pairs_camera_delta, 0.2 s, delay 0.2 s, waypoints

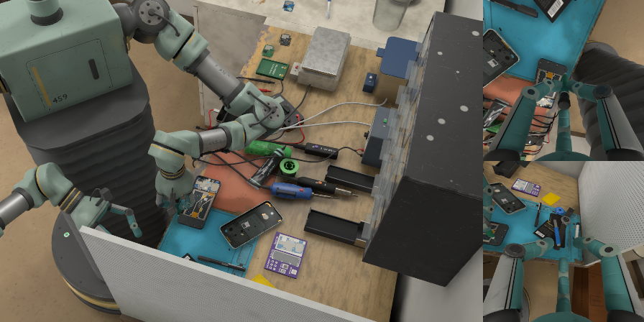R -266 192 1228, 77 61 20, -51 77 -37, 36, tips 0 -26 146, 23 13 147, -22 12 146. L -164 108 1340, -2 58 82, -86 41 -31, 6, tips 0 14 146, 9 -5 147, -8 -3 146. Base. Camera 1259, 1 -58 -82

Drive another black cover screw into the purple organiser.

R: position x=+0 y=+0 z=+0 grip=+1 thumb thumb_x=+0 thumb_y=+1 thumb_z=+0 index index_x=-1 index_y=+0 index_z=-1 middle middle_x=+1 middle_y=+0 middle_z=+0 | L: position x=+0 y=+3 z=+1 rotation rx=-0.2 ry=+11.5 rz=+16.4 grip=+18 thumb thumb_x=+1 thumb_y=-27 thumb_z=-16 index index_x=-23 index_y=+21 index_z=-21 middle middle_x=+18 middle_y=+17 middle_z=-15 | base forward=-1 left=+0 turn_left=+0.0
